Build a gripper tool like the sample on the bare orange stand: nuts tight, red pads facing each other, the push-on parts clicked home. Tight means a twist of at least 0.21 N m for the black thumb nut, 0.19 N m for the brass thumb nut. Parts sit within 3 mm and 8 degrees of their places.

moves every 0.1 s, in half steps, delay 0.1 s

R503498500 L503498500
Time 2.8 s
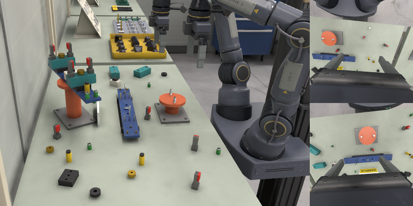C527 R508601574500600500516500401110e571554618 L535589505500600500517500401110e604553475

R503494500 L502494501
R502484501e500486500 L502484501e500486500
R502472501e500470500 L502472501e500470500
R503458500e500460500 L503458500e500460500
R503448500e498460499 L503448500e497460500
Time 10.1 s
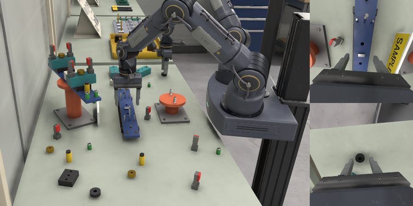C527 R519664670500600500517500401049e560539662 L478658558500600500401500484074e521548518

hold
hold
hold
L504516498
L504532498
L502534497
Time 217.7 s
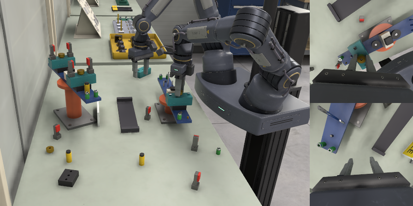C527 R489643603500600500428500431052e538525617 L529636541499600500542500591024e568553477

L503498500500500500500
hold
hold
hold
L503498500500500500500
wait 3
L503498500500500500510
L503498500500500500509
hold
hold
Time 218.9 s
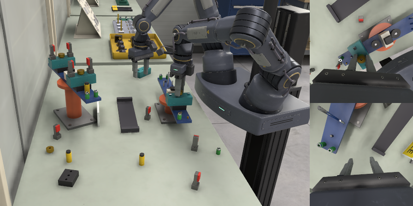C527 R489643602500600500428500431052e538525617 L529636541499600500543500590030e568553477

L502500501
L502500501500470500500
L503500500500424500500
L506498499500398500500
L504498501500390500500
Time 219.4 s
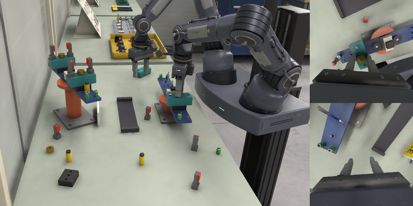C527 R489643602500600500428500431052e538525617 L529636541500600500518500598033e569551479

L503498500500388500500e509474521
L500498500500388500500
L503500500500388500500
L503500500500390500500
L502498501500390500500
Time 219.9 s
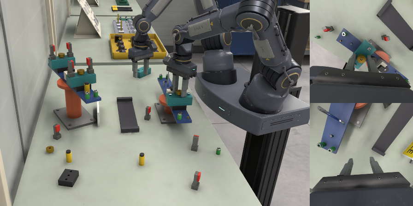C527 R489643602500600500428500431052e538525616 L529636541500600500424500565033e572542486

L500498500500390500500
L503498500500390500500
L503498500500390500500
L503498500500390500500e510484524
L502498501499392502500
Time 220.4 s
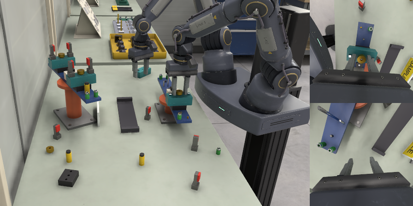C527 R489643602500600500428500431052e538525616 L529636541501600500406501466033e575535494

L502500501500388500500
L502498501500388500500
L503498500500390500500
L503498500500390500500
L503500500500392500500
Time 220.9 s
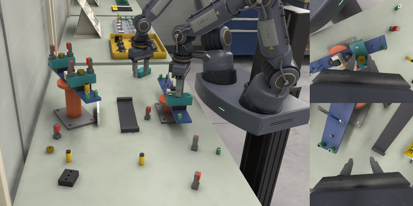C527 R489643602500600500428500431052e538525617 L529636541500600500482500402033e578530502

L500500500499390502466e505488523
L503498500500420500500
L503498500500464500500
hold
hold
